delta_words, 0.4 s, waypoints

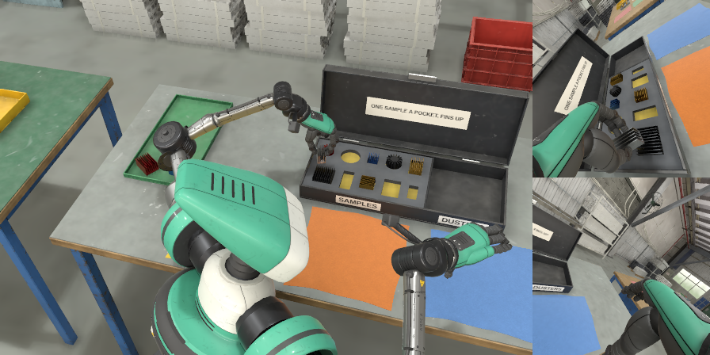R 355 938 678, 37 90 22, 78 -43 45, 96, tips 15 -12 123, 21 106 124, 4 106 125, -13 107 122, -28 104 102. L 94 1117 1192, -1 100 0, -100 -1 -7, 19, tips 14 -29 124, 24 -63 126, 6 -63 125, -10 -43 56, -22 -42 51. Base. Camera 1253, -4 71 70, 100 6 0

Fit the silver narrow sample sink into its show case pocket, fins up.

R right 0 tipaway 0 L right 82 down 1 near 31 cw 7 close 15t502483495i499509497m499507498r500500500l501501501 B500500500
